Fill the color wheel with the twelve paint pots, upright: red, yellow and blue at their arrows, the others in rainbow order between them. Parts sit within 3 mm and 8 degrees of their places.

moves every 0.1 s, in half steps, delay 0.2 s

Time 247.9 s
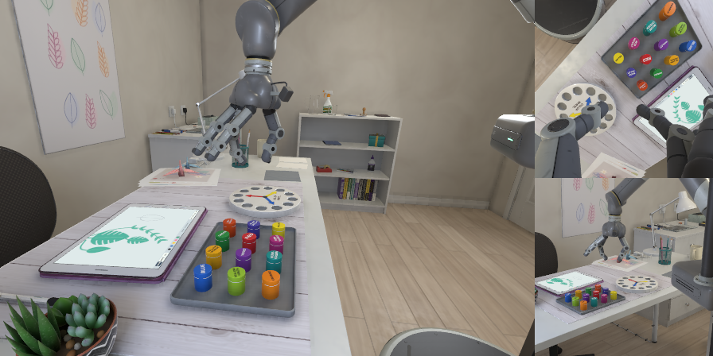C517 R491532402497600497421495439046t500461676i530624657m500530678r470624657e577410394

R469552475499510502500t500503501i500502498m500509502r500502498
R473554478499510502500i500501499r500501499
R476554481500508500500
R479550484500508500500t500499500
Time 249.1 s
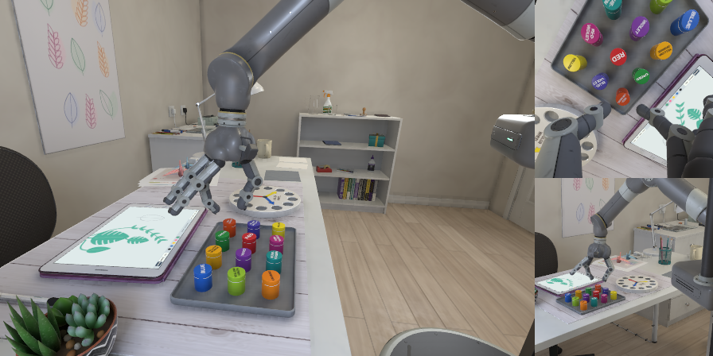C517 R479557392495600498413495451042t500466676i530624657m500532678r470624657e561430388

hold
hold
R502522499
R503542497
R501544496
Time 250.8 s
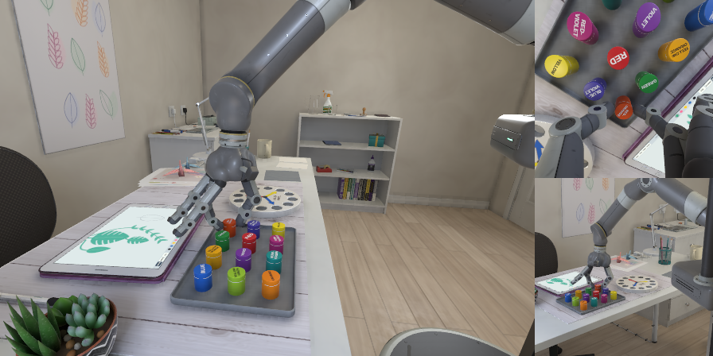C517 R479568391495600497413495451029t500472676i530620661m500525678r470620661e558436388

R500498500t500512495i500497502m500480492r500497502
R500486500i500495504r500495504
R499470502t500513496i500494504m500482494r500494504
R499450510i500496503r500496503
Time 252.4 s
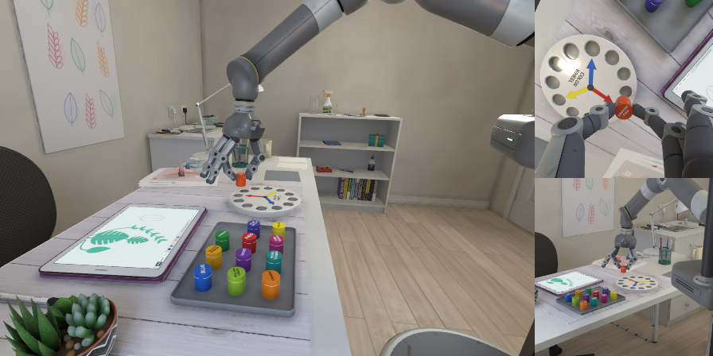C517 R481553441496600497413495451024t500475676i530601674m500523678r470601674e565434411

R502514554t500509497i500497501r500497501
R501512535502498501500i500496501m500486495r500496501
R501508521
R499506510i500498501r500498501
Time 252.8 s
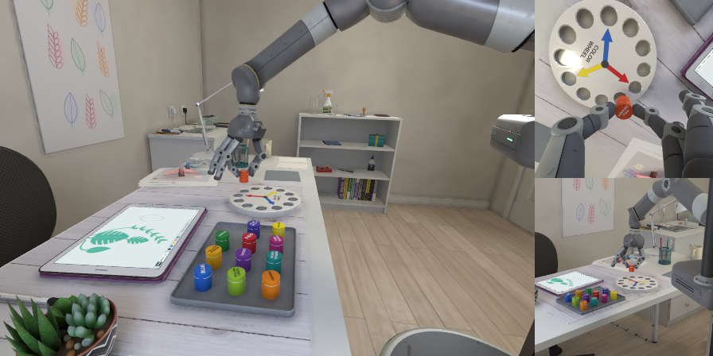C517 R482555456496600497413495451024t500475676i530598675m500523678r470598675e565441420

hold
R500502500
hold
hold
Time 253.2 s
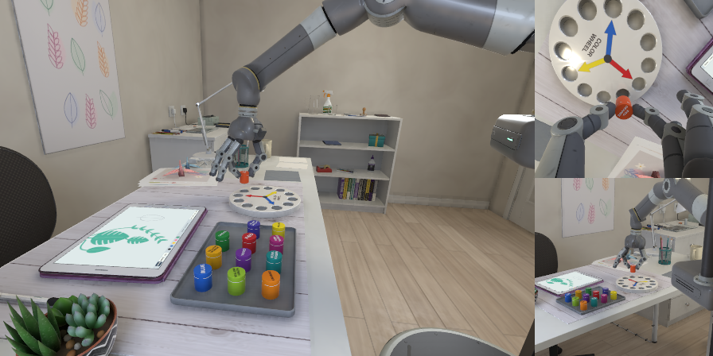C517 R482557458495600498414495450024t500475676i530595676m500523678r470595676e565443421

R501518496
R502534494
R501538496
R500530500
R500522500
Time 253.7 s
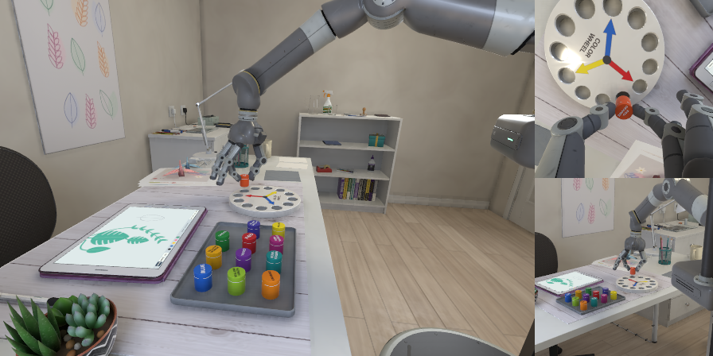C517 R482561457496600498414495450024t500475676i530595676m500523678r470595676e564445421

R500516500
R500508500
hold
hold
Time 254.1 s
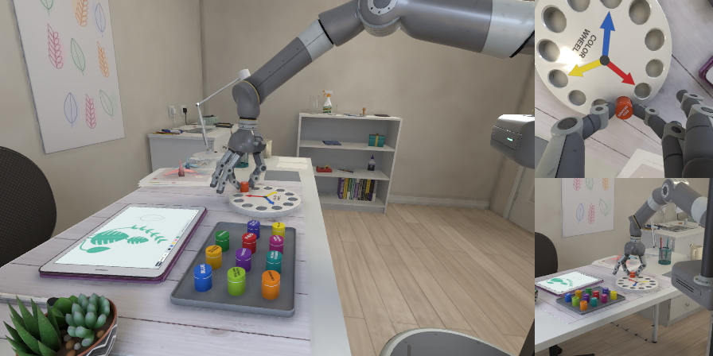C517 R482566457496600498413495450024t500475676i530595676m500523678r470595676e563448422

hold
Rt500505499m500493498
Rt500499500m500499500
Rt500498500m500501500
Rt500497500m500503500
Rt500497500m500504500
hold
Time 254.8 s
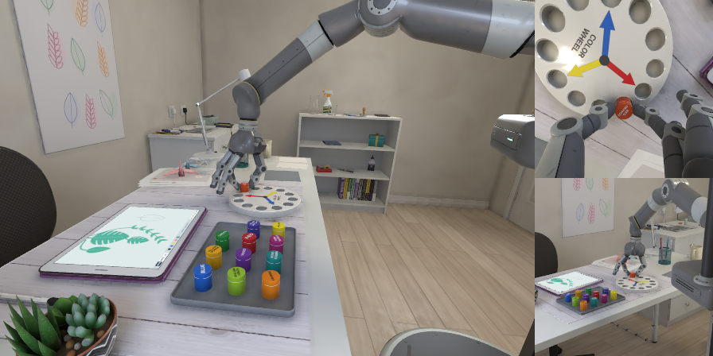C517 R482567457495600498414495450027t500474676i530595676m500524678r470595676e563448422

Ri500510495r500510495
Rt500499500i500519490r500519490
R500492500t500495500i500520488m500504500r500520488
R500478500498500499500i500515490r500515490
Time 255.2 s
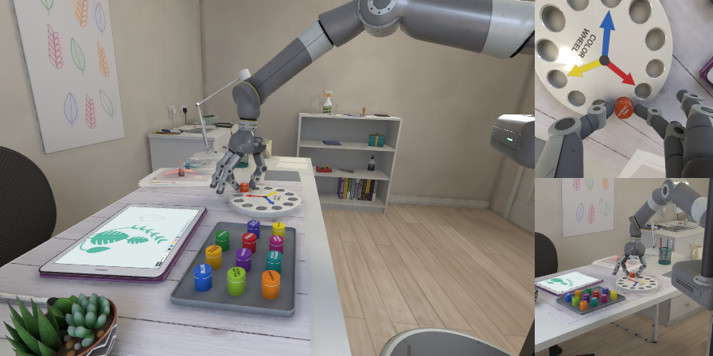C517 R482567457495600498414495450033t500471676i530596676m500527678r470596676e563448422

R500462492i500511491r500511491
R500450477i500511490r500511490
R497452450i500509492r500509492
R496468418i500505496r500505496
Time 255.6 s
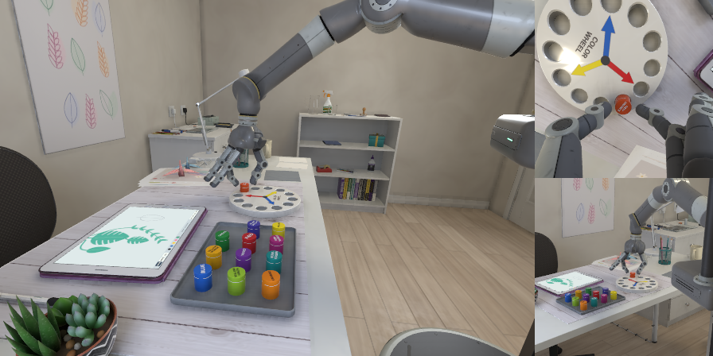C517 R482562456495600497414495450041t500467676i530616665m500531678r470616665e564446421

R495484400i500505496r500505496
R495494393500502500500i500505496r500505496
R495498393i500502498r500502498
R495500393
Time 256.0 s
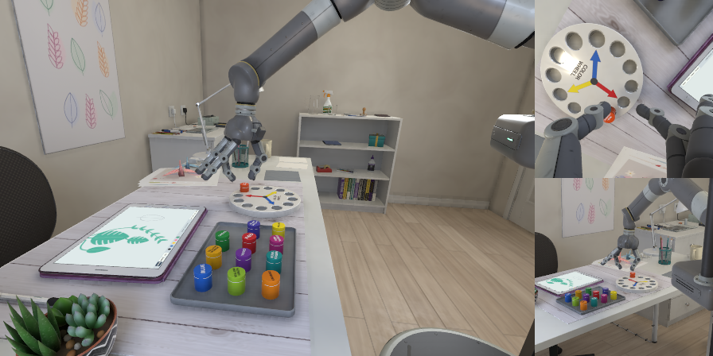C517 R481554440495600497414494450042t500466676i530623659m500531678r470623659e565435413

R494500395
R494500395
R495500393
R495500393e493494438
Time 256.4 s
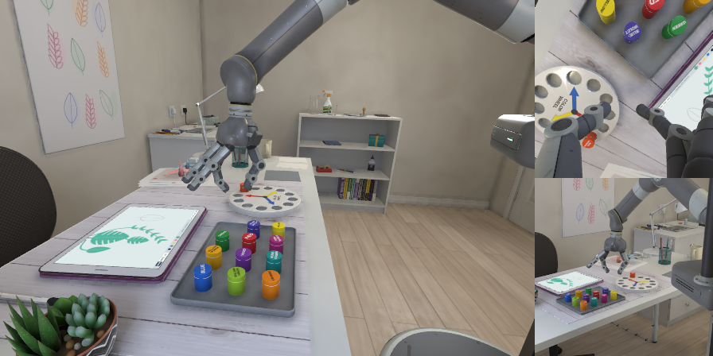C517 R480554416495600497413494451042t500466676i530625657m500531678r470625657e563430401

R495504400
R494508405500500500500
R496512420
R496516437
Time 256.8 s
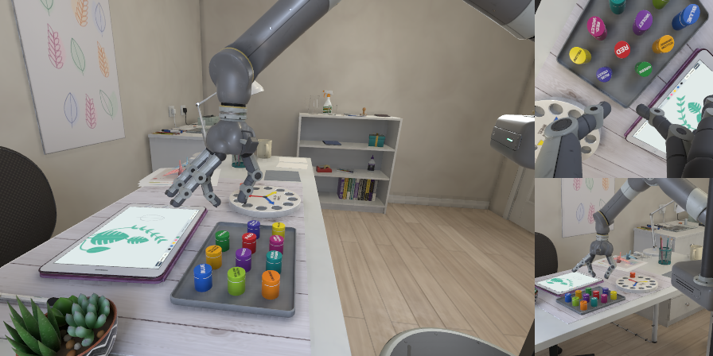C517 R478555393495600497413494451042t500466676i530625657m500531678r470625657e562429388

R497516454
R499514471
R499510487
R501506496
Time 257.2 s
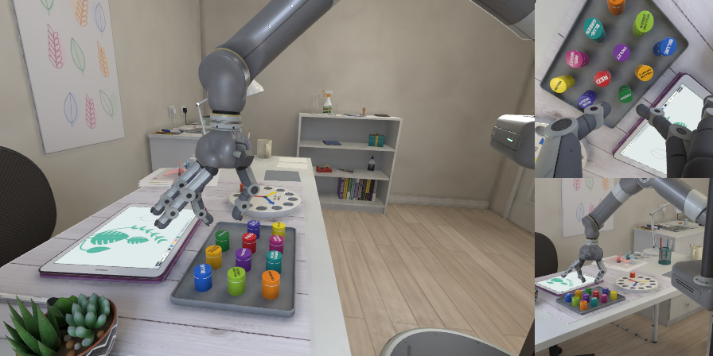C517 R477558378495600498413495451042t500466676i530625657m500531678r470625657e560431380

hold
R500500500
hold
hold
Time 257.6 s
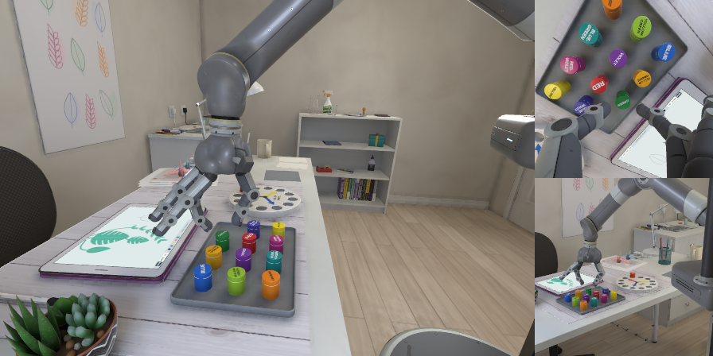C517 R477560376495600497413495451042t500466676i530625657m500531678r470625657e560432379

hold
R499512502
R499526502
R500532500
R501530498t500501500m500499500
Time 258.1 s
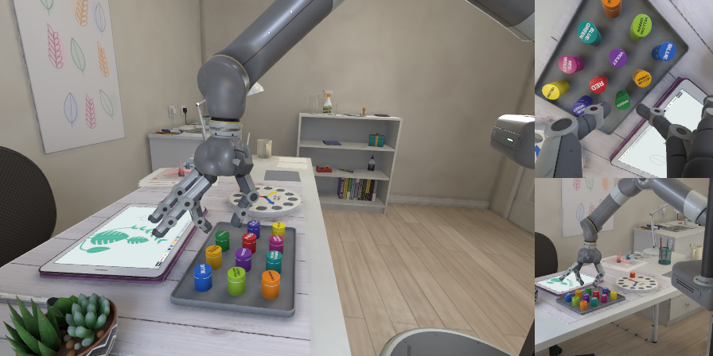C517 R477561376495600497413494451042t500466676i530625657m500531678r470625657e560432380

R500520500500500500500t500504499i500498501m500494498r500498501
R500514500t500503500i500500499m500498500r500500499
Rt500505499i500499501m500493499r500499501
Rt500501500i500502499m500501501r500502499
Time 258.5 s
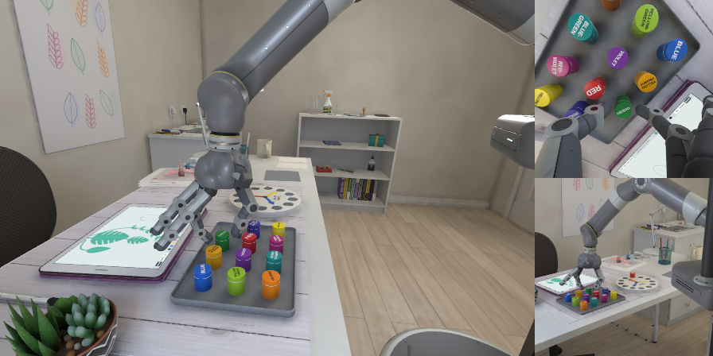C517 R477567376496600497413495451038t500468676i530623658m500529678r470623658e558436380

Rt500504500m500497500
Rt500504500m500496500
Rt500504500m500495500
Rt500504500
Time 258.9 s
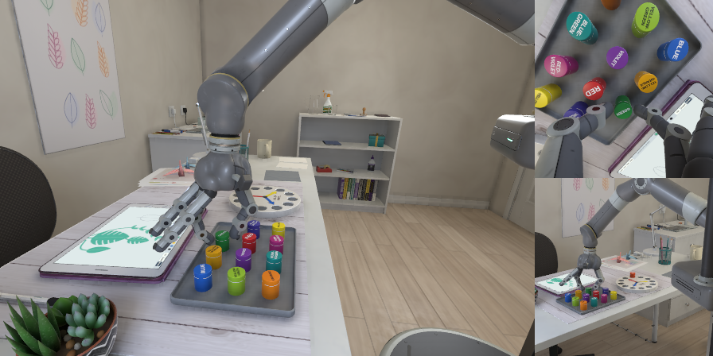C517 R477568376496600497413495451032t500471676i530625656m500526678r470625656e557437380

Rt500503499i500499501m500496498r500499501
Rt500508498i500496504m500488496r500496504
Rt500512496i500492507m500481493r500492507
Rt500512496i500491507m500481493r500491507
R500498500t500513495i500492507m500481493r500492507
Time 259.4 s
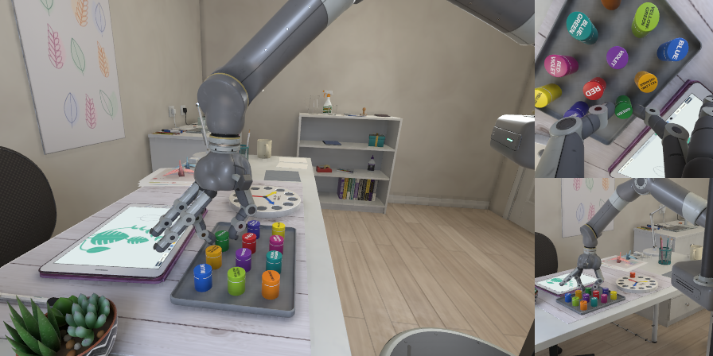C517 R477568376496600497413495451026t500474676i530624658m500523677r470624658e557437380

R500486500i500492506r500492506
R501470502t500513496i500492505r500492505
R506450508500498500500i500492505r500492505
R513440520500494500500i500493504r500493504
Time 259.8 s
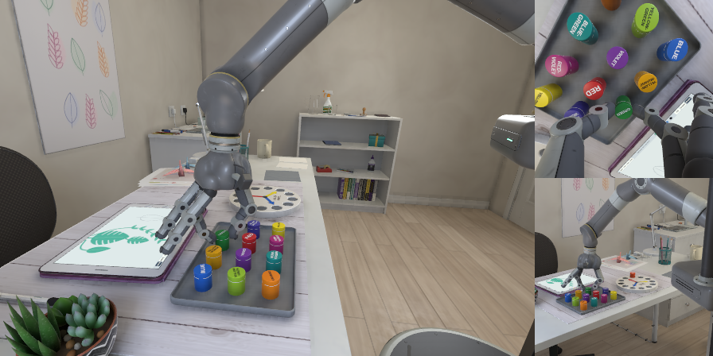C517 R477566376496600497413495451024t500475675i530614666m500522677r470614666e558436380

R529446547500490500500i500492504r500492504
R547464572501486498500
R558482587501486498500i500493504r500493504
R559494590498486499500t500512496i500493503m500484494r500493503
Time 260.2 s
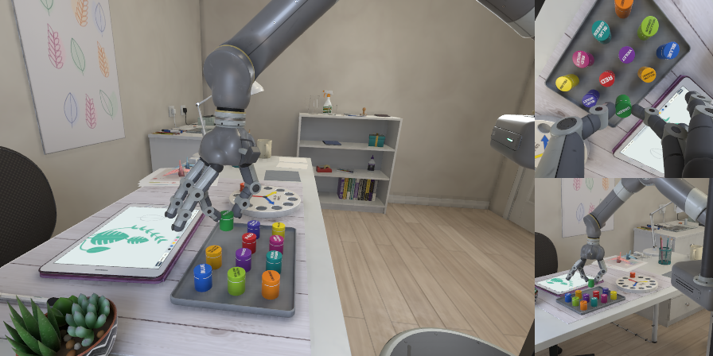C517 R480555381495600497415494447024t500475675i530605672m500522677r470605672e563427383

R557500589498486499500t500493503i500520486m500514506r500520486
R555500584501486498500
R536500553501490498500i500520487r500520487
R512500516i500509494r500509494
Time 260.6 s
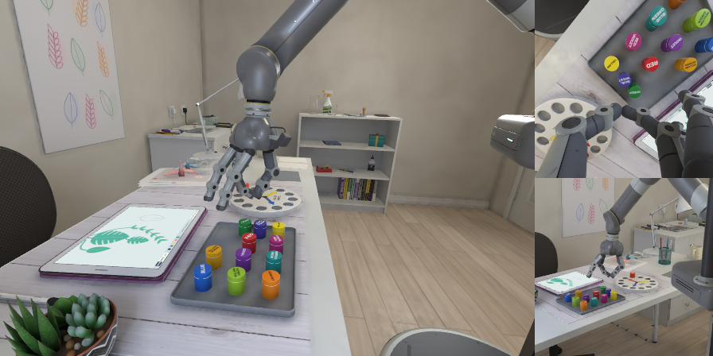C517 R493553401495600496422494438000t500485673i530600674m500507673r470600674e570418396

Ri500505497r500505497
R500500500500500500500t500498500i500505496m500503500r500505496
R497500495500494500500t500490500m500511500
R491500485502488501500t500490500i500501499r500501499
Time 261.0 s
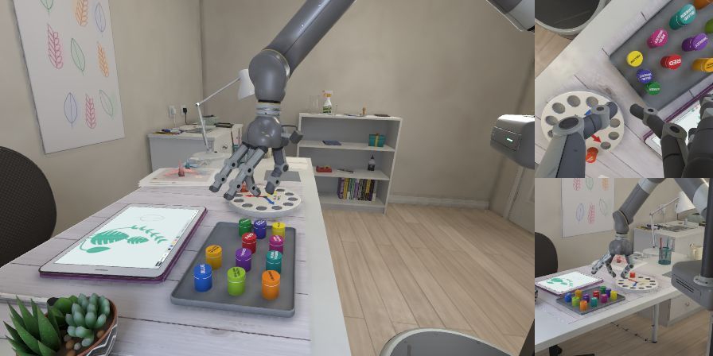C517 R498553407496600496425494434020t500477676i530622659m500521678r470622659e573417400

R483502471502478501500t500491500i500503498r500503498
R477504461500470500500
R472510456500468500500i500502498r500502498
R469516453500468500500
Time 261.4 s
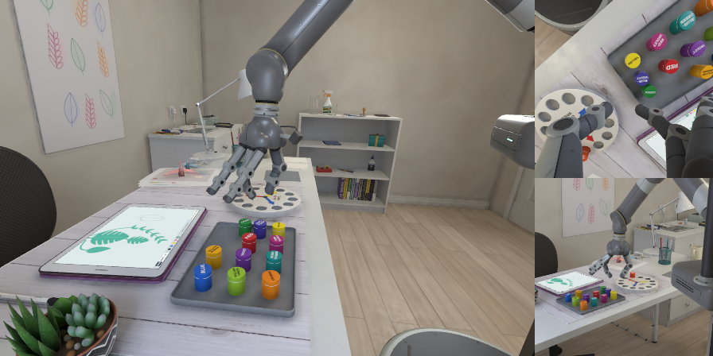C517 R496553404496600496432495427039t500468676i530623659m500530678r470623659e572418399

R474520456500472500500
R479522468500478500500
R487518480500486500500
R493512488499494502500
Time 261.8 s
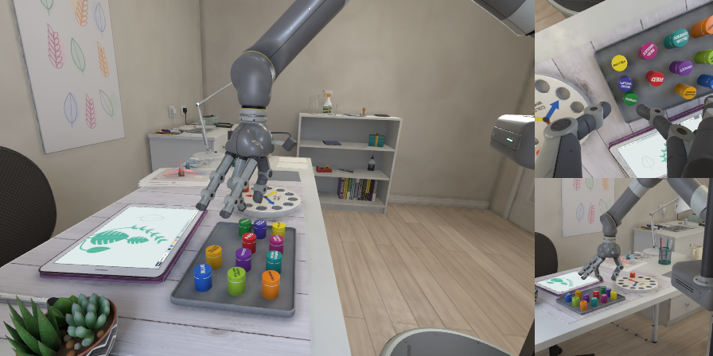C517 R490556394498600496451495413042t500466676i530625656m500531678r470625656e567423397

R498508493499498502500
R501506498
hold
hold
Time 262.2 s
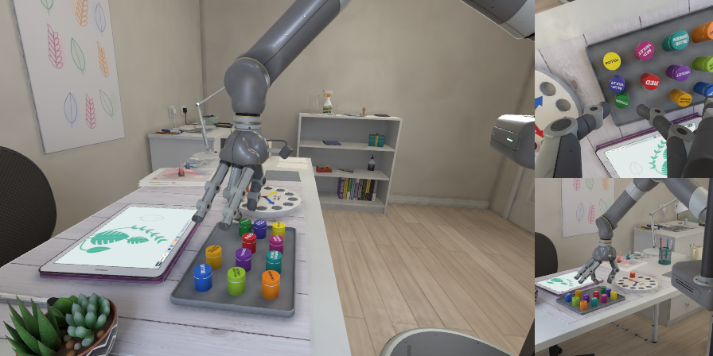C517 R488559391498600495457495410042t500466676i530625656m500532678r470625656e565426396

hold
R501512502
R503526505
R501532502
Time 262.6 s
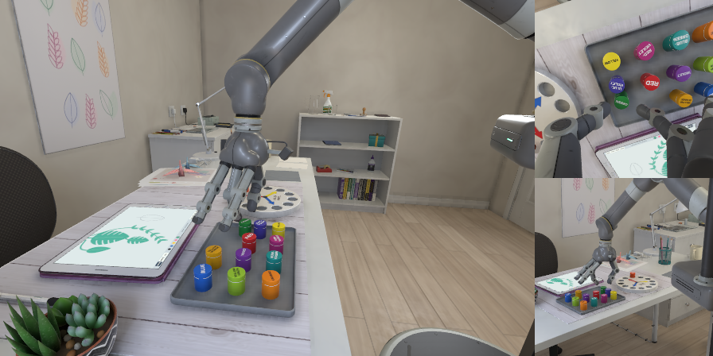C517 R488560391498600495457495410042t500466676i530625656m500532678r470625656e565426396

R502530501t500503500m500498500
R500522500500498500500i500498502m500495499r500498502
R500514500i500499500m500498500r500499500
Rt500504499i500498502m500493498r500498502
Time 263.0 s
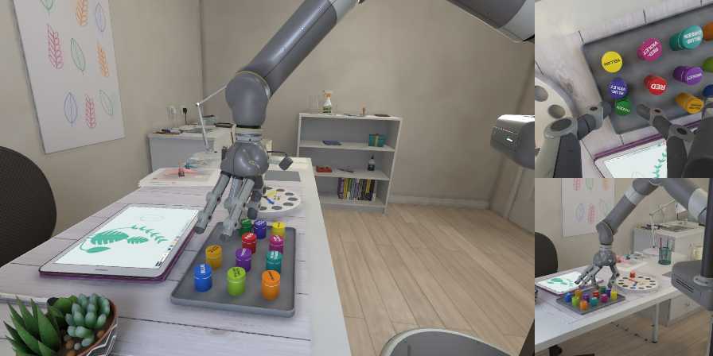C517 R488566391498600495457495410042t500466676i530625656m500531678r470625656e563430397

R500500500t500501500i500501499m500501500r500501499
Rt500503501m500498501
Rt500504500m500498501
hold
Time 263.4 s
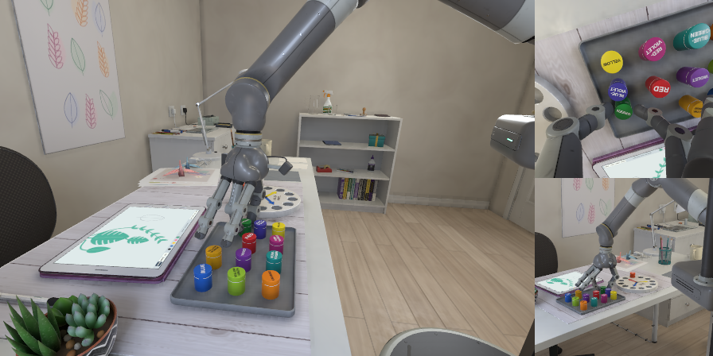C517 R488568391498600495458495410033t500470675i530625657m500526677r470625657e562431397

Rt500505500m500495500
Rt500502499i500502498m500497499r500502498
Rt500507498i500499500m500490497r500499500
Rt500511496i500496503m500483493r500496503
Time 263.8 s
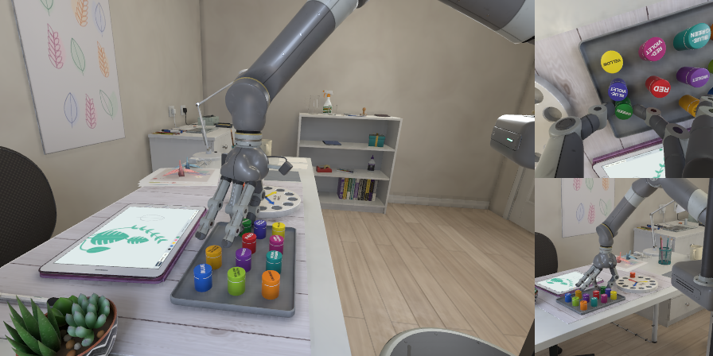C517 R488568392498600495458495410027t500474676i530622659m500524678r470622659e562431397

Rt500512496i500493506m500481493r500493505
R500498500t500513496i500494505m500481493r500494505
R500486500i500495503r500496503
R502472501i500496503r500498501
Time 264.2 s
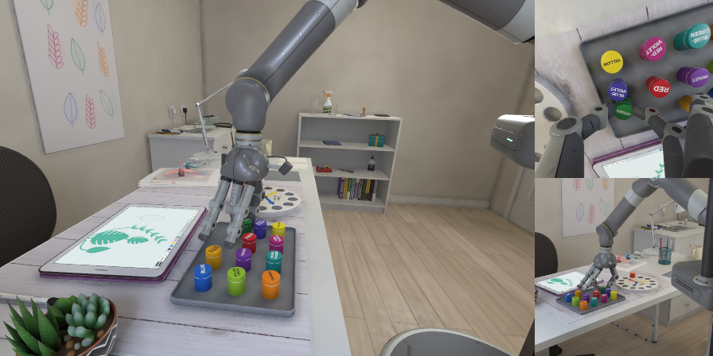C517 R488568392498600495458495410024t500475675i530614666m500522677r470612667e562431397

R505454505500494500500i500497502r500498501
R509444515500488500500
R523446539500480500500r500495503
R541460564500474500500
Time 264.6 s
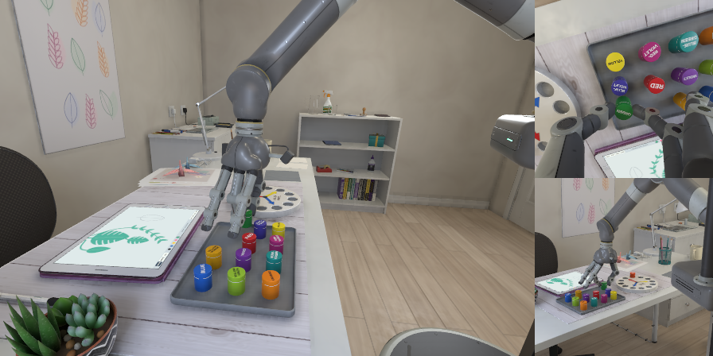C517 R489560392498600495461495408024t500475675i530608670m500522677r470608670e564427397

R550478577501472498500i500499501r500495503
R552490580499472498500
R551498581499472498500r500497501
R551500581500472500500
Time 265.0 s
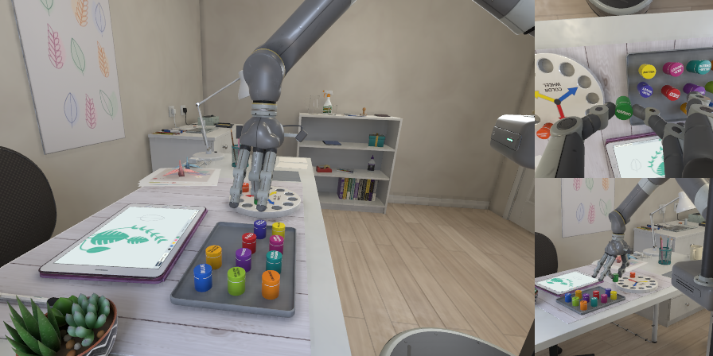C517 R498553406499600495480495402024t500475675i530608670m500522677r470604672e572419405

R553500582500472500500i500501499r500497501
R552500580500474500500r500495502
R548504577501474498500
R544508569501476498500r500495502
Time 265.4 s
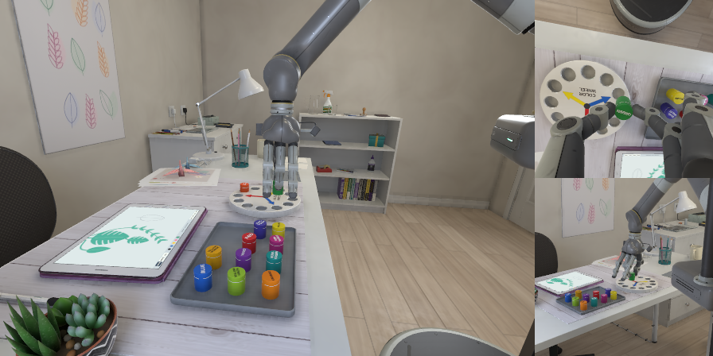C517 R510553424500600495501495400024t500475675i530605672m500522677r470600674e580416417

R537512557500480500500
R528514544500486500500
R518512527500492500500
R509510515500496500500
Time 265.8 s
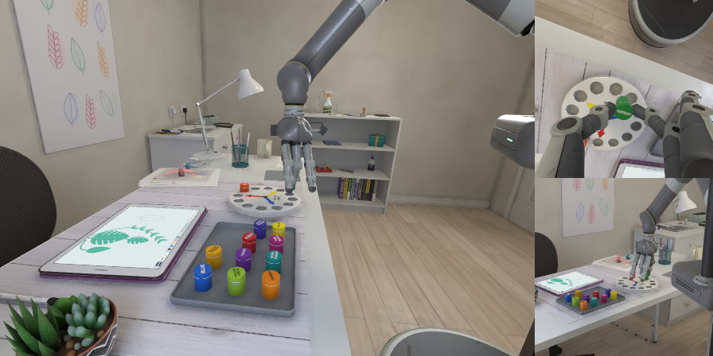C517 R519555439501600495519495402024t500475675i530603674m500522677r470595676e587416426

R504506507502498499500
R501504502
R498502499500500500500
R500500500
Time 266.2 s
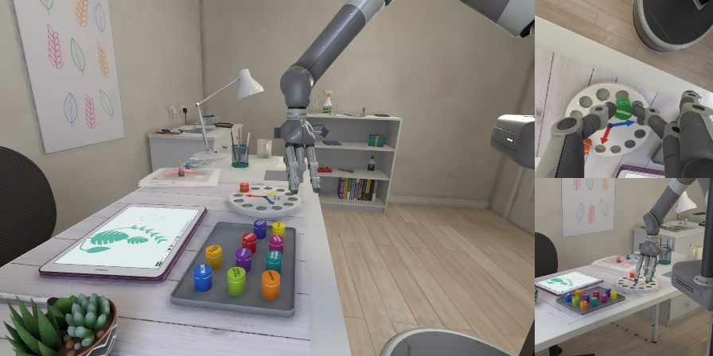C517 R521557442502600495522495403024t500475675i530603674m500522677r470595676e588417429

hold
hold
R500518500
R501536502e483520502
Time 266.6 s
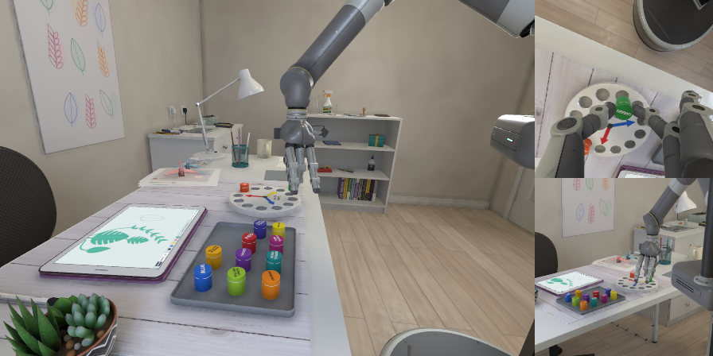C517 R521557442501600495522495403024t500475675i530603674m500522677r470595676e587418429

R501538502
R500530500
R500522500
R500516500
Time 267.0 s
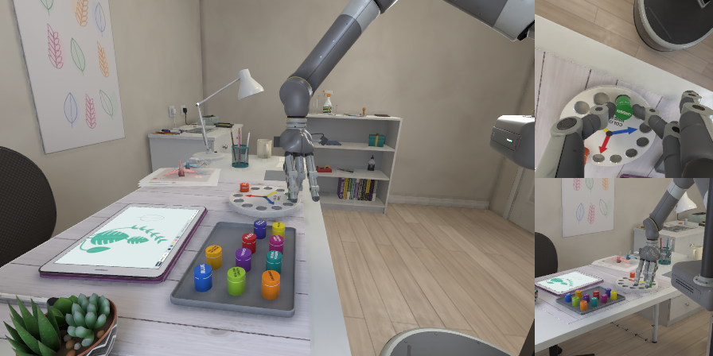C517 R521564442502600495522495403024t500475675i530603674m500522677r470595676e585421430

R500508500
R500502500
hold
hold
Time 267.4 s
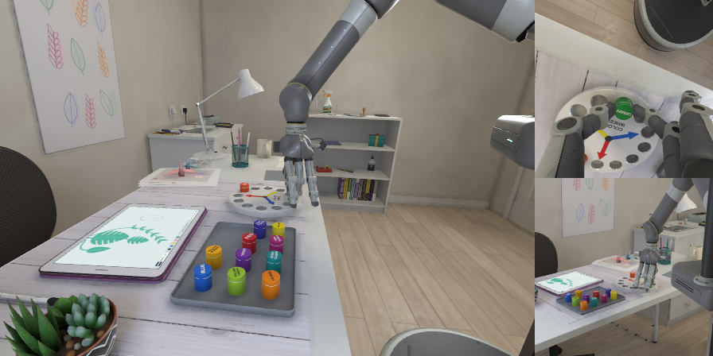C517 R521567442501600495522495403024t500475675i530603674m500522677r470595676e583423430

Rt500506498i500503498m500491497
Rt500501500i500501500m500499500
Rt500498500m500501500
Rt500497500m500502500
hold
Rt500498500m500501500r500502499
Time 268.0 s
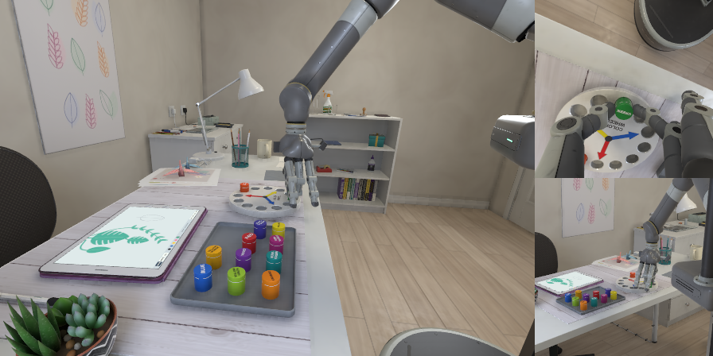C517 R521567442501600495522495403027t500474675i530602674m500524678r470595676e583423430

Ri500501499m500501500r500504498
Ri500511493m500502500r500514492
R500492500t500495500i500514491m500506500r500517491
R500480500i500513491r500516490
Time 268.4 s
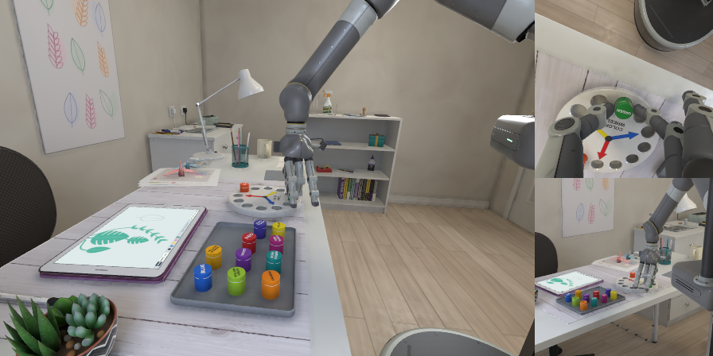C517 R521567442501600495522495403030t500472675i530603673m500525677r470596675e583423430

R498464493500502500500i500508494r500513491
R491450479500508500500i500508493r500512491
R476450457500516500500
R460466430500522500500i500505496r500506495
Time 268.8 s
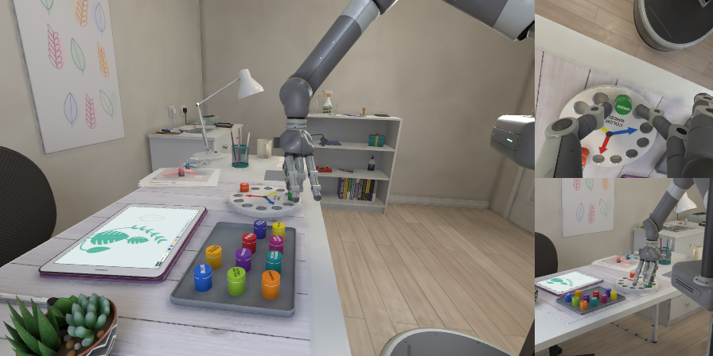C517 R521562442501600495521495402040t500468676i530617664m500531678r470614665e585421429

R451484411500526500500i500505496
R448494406500528500500
R449498408500528500500i500503497r500501499
R449500408500528500500
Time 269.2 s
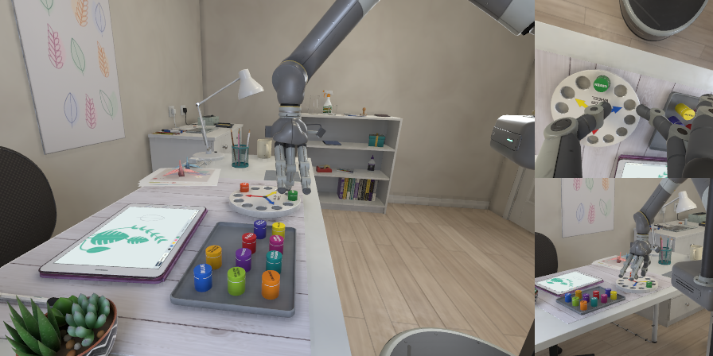C517 R513555427500600495505495400041t500467675i530622660m500531678r470624658e582416420

R448500406500526500500
R450500406500526500500i500503497
R449500408499528502500i500504496
R449500408499528502500
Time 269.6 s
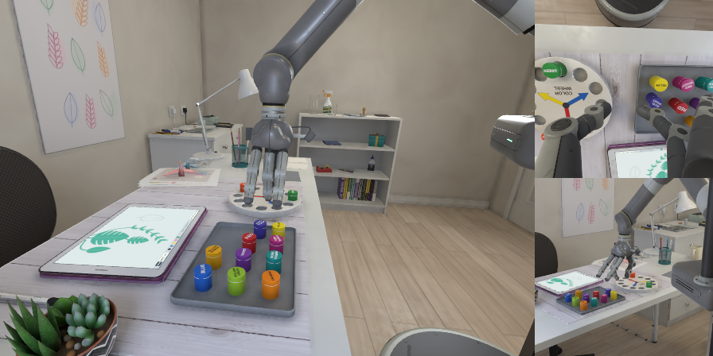C517 R501554407499600495483495401041t500467675i530622659m500531678r470624657e574418407

R450500406500526500500
R450500406500526500500
R451504411499526502500
R455510418499524502500
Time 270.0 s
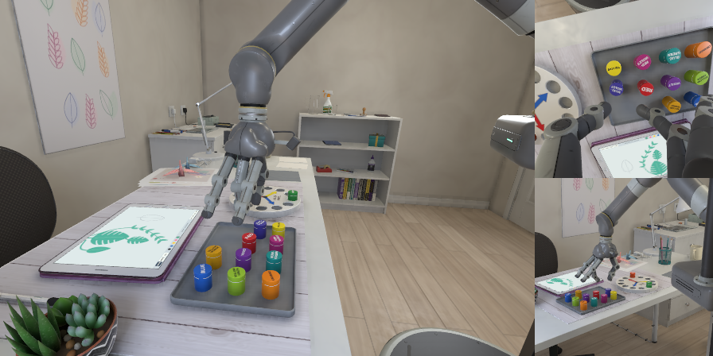C517 R489554386498600495463495407041t500467675i530622659m500531678r470624657e567423394

R463514428500522500500
R469516444500516500500
R479516461499510502500
R487514478499506502500
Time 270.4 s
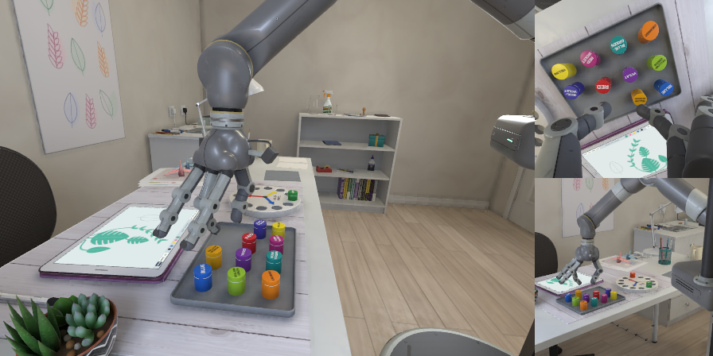C517 R479556368498600496445496416041t500467675i530622659m500531678r470624657e561430382

R493510488499504502500
R497504497
R500502500
hold
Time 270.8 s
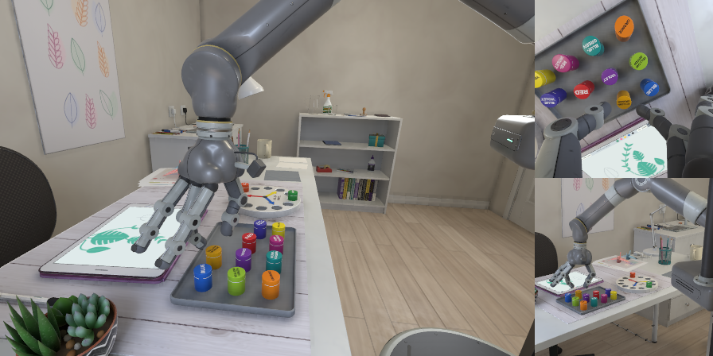C517 R476559361497600496440495420041t500467675i530622659m500531678r470624657e558435378

hold
R500514500
R500526500
R500532500e491518494
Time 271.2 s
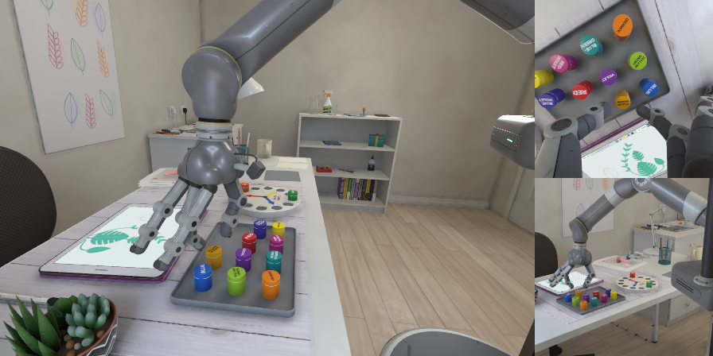C517 R476560361497600496440495420041t500467675i530622659m500531678r470624657e558435378

R500528500t500502500i500503497m500498500e491516494
R501522498t500503500i500502498m500496500r500499501e495512497
R500514500t500502500i500503497m500498500r500501500e496508499
Rt500504499i500502498m500494499r500499501e498504499
